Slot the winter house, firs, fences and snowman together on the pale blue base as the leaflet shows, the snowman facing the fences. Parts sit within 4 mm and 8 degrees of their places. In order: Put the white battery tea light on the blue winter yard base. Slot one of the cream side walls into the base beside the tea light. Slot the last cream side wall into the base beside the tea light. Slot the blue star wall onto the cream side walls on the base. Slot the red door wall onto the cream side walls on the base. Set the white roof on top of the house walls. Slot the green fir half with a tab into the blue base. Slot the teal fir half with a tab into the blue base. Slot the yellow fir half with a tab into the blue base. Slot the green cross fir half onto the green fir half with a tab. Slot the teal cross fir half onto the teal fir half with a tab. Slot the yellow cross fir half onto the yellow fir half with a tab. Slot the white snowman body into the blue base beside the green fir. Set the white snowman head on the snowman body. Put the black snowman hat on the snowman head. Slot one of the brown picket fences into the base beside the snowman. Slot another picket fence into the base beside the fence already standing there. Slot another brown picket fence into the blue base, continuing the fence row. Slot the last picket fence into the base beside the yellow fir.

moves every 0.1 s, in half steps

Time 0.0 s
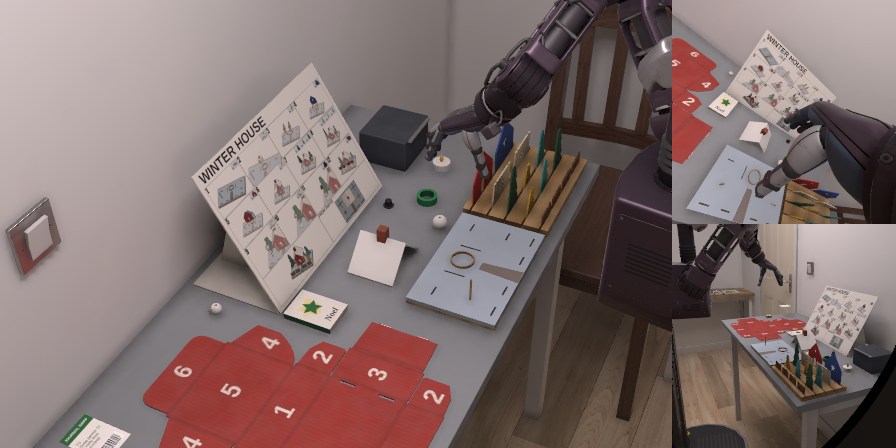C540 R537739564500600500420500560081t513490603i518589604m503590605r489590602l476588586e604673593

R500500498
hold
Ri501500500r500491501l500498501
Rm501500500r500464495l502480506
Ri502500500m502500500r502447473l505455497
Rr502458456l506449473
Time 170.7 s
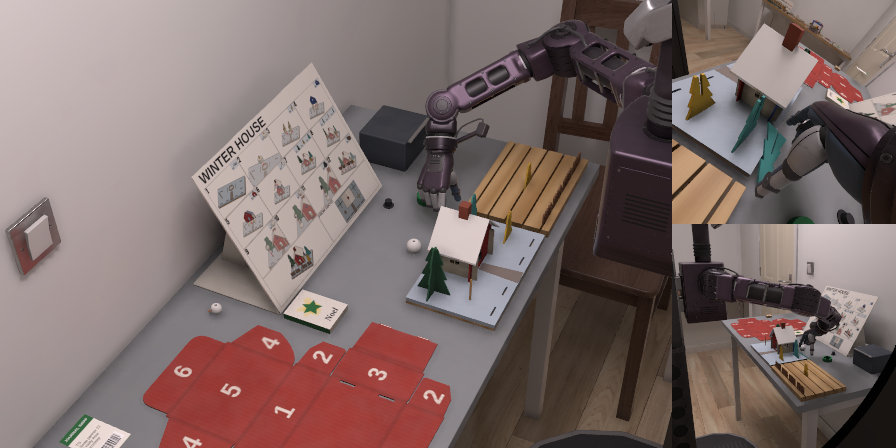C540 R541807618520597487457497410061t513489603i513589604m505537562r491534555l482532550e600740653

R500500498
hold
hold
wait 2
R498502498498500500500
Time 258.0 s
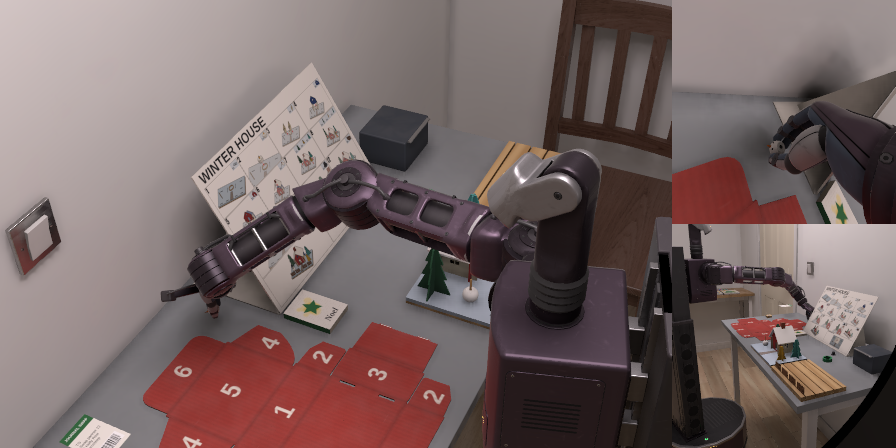C540 R431806558499600505483495598014t512523605i520550606m505549605r492534552l482534546e497735542

R515486460500466500500
R517486460498462500500
R519486461498460500500
R521486461498460500500e528478527
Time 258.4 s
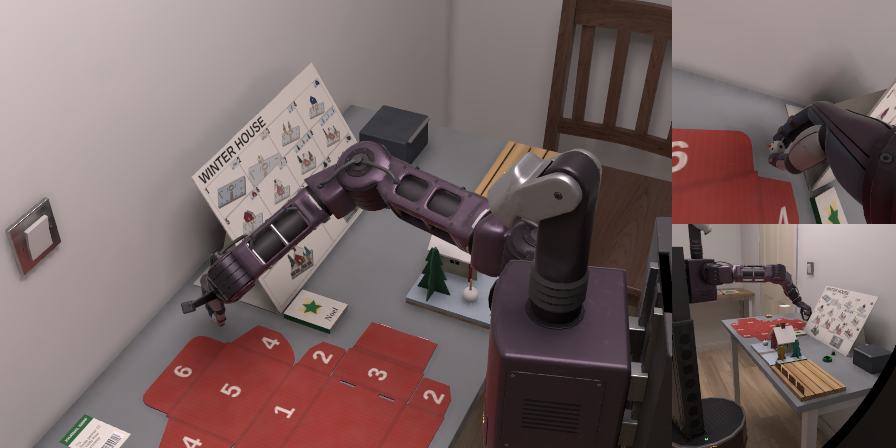C540 R434804550497600504458495591014t512523605i520550606m505549605r492534552l482534546e503731548

R523486461500460500500e528476525
R523486461500460500500
R524488463498460500500
R524488463498460500500
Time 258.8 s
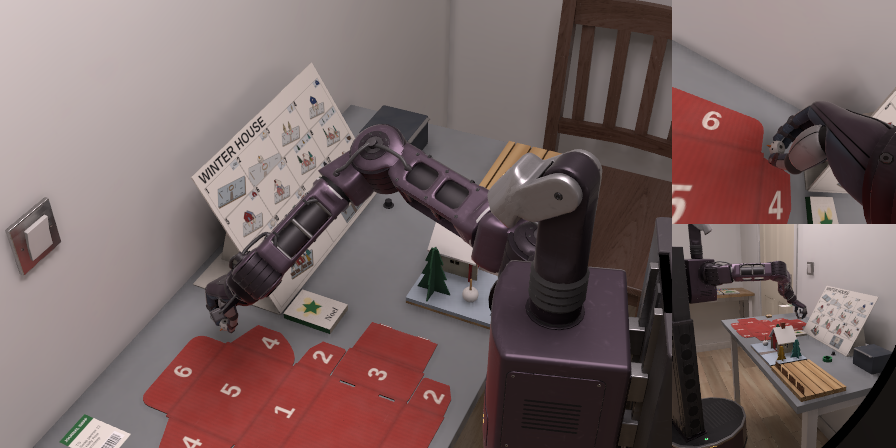C540 R438801542496600503435495575014t512523605i520550606m505549605r492534552l482534546e508727553

R524490463498460500500
R524488463500460500500e536506526
R526488464500460500500
R526488464498460500500
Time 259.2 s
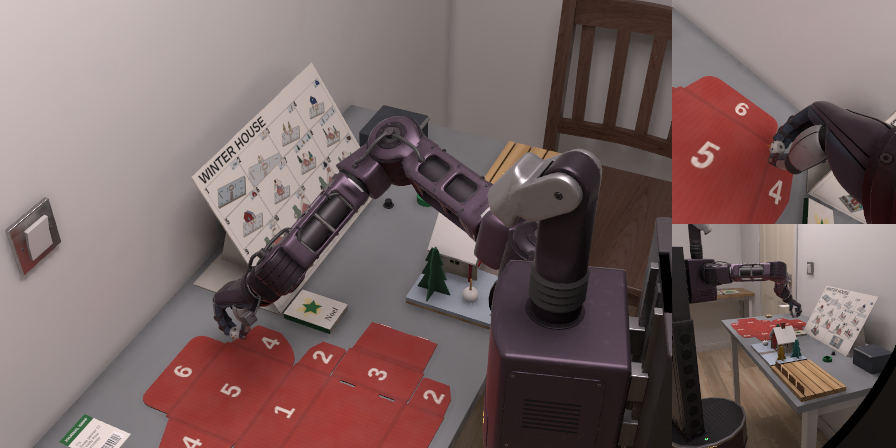C540 R443799535496600502416496554014t512523605i520550606m505549605r492534552l482534546e515727558

R524488463498460500500
R524488463500460500500
R526490464500460500500
R526490466498460500500
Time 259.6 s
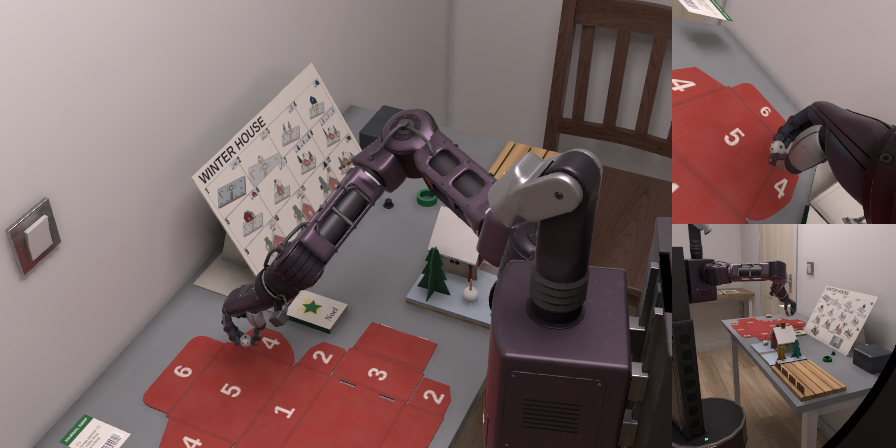C540 R448797528496600500404496528014t512523605i520550606m505549605r492534552l482534546e520726561

R526488466498460500500
R526488464500460500500
R524490463500460498500
R524490463500460498500
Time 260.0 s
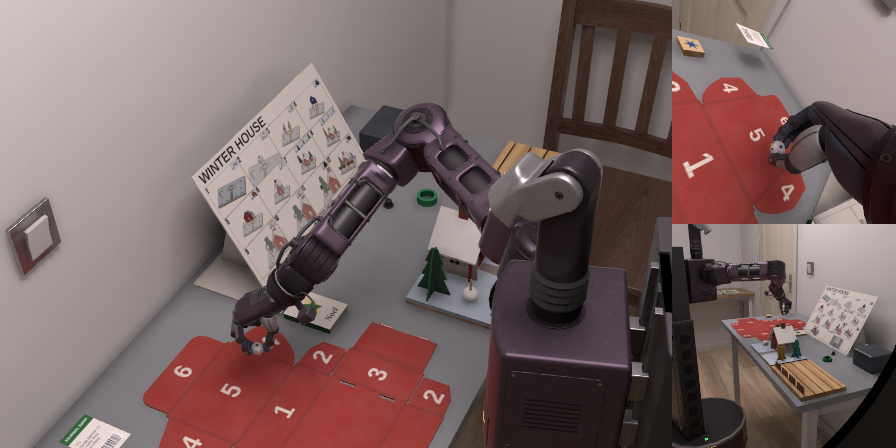C540 R453795521496600499400496500014t512523605i520550606m505549605r492534552l482534546e525725563

R524490463498460500500e517496507
R524488463498460500500e519508509
R524488463500460500500t500506498i500497499r500500499
R524490463500460498500
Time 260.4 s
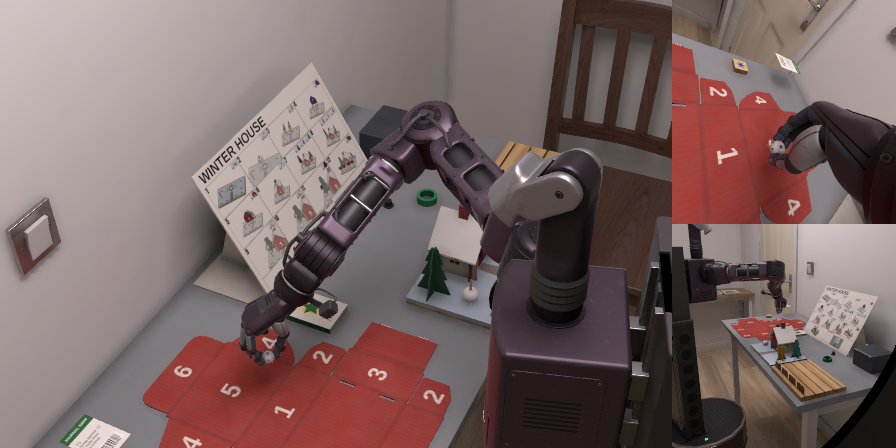C540 R458793514497600497404496472013t512523605i520550606m505549605r492534551l482534546e528725564

R522490463500460498500e506494503
R523490461500460500500e502500500
R523490461498460500500
R523488461500464500500
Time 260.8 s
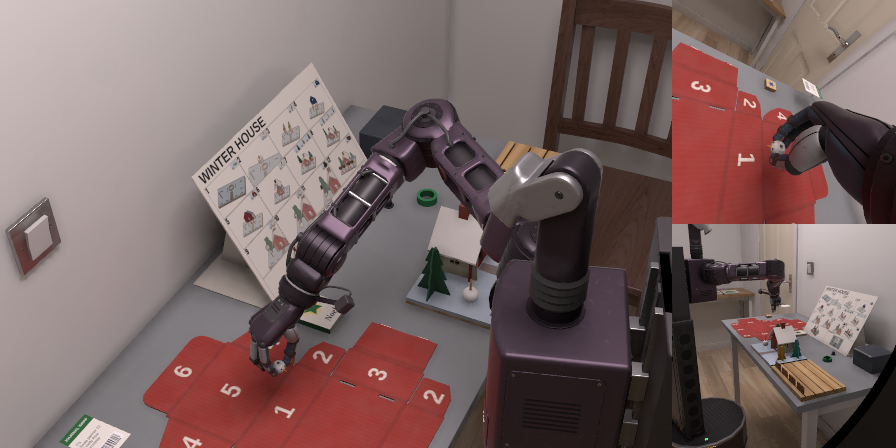C540 R463791507499600496416497447013t512524604i521549606m505549605r492534551l482534546e528724564

R523488459500470500500
R523490461500478498500
R519492469500486498500
R511496480500494500500
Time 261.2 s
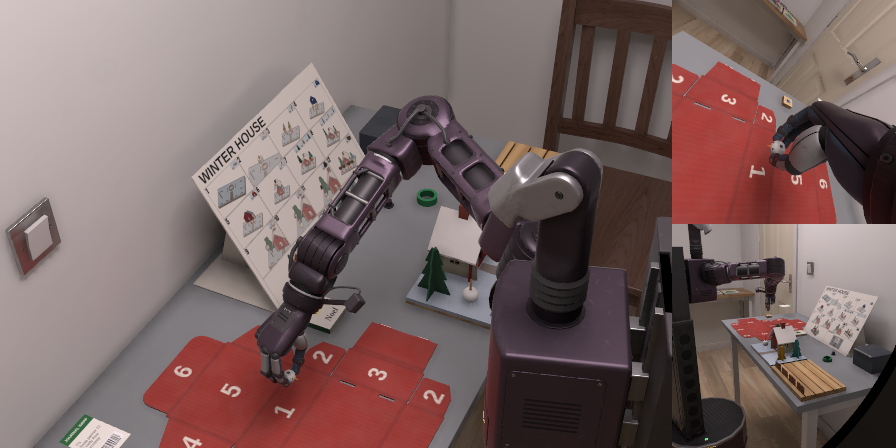C540 R467789500500600497425497433013t512524604i521549606m505549605r492534551l482534546e526722563

hold
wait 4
R500500498
hold
hold
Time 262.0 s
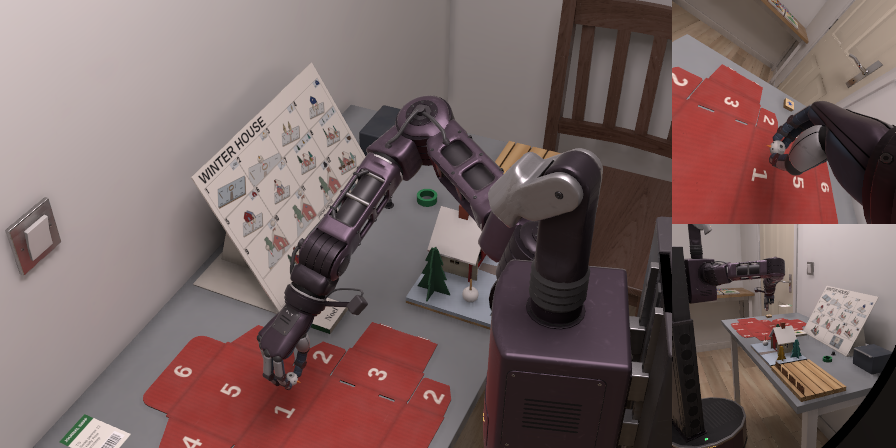C540 R467789499500600496426497433013t512524604i521549606m505549605r492534551l482534546e525722563

R500500498 B498498500
B494493500
Rt502506499 B487485500
B480476500
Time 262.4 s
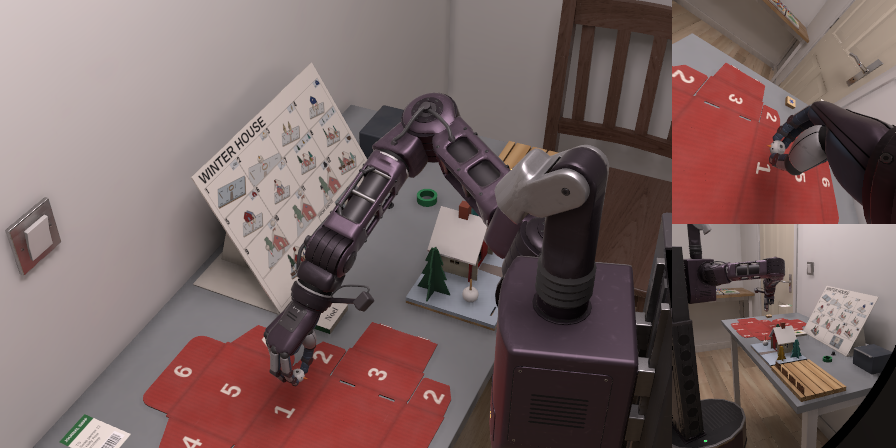C540 R471789502500600496426498433013t512524604i521550606m505549605r492534551l482534546e529722565

B473469500
B467462500
B463457501
B460453501
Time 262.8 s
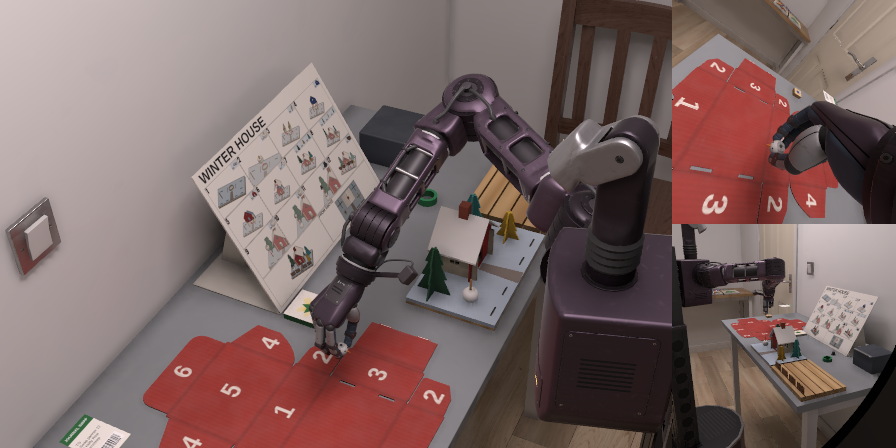C540 R489789516500600496426497433013t513524604i521550606m505549605r492534551l482534546e545722578

B458452500
B456450500
B456449501
B457450501
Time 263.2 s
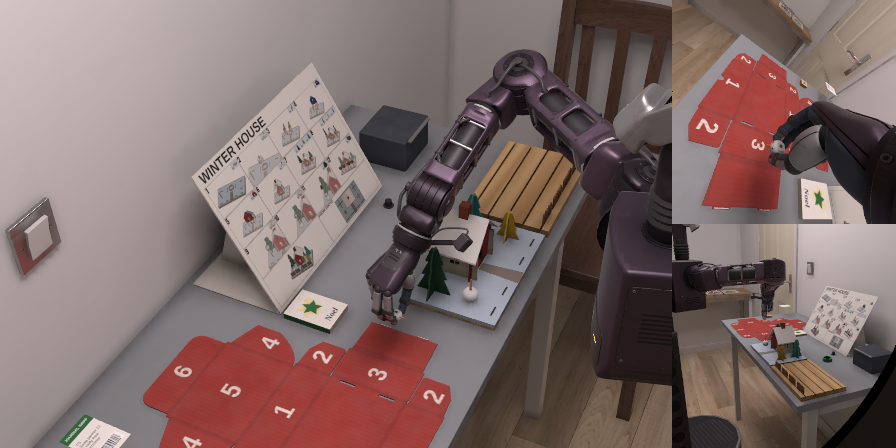C540 R512789533500600496426497433013t513524604i521550606m505549605r492534551l482534546e568722596

B460453500
B463457500
B468463500
B473469500
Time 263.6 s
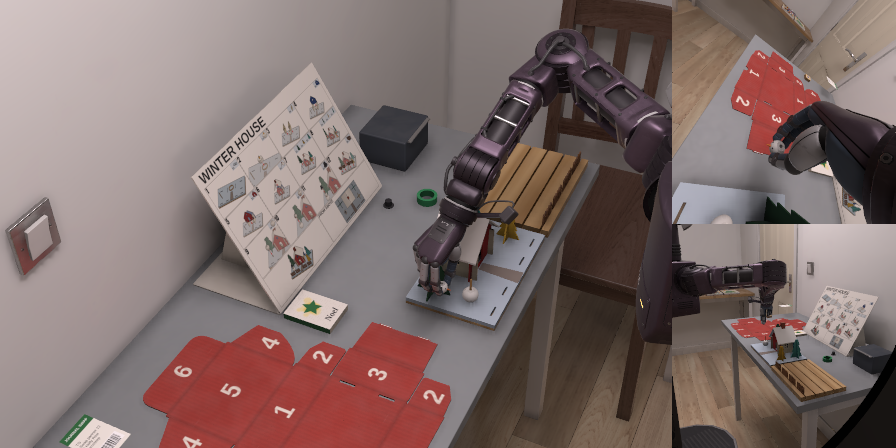C540 R531789548499600496426497433013t513524604i521550606m505549605r492534551l482534546e587722611

B478475500
B485483501
B492491500
hold
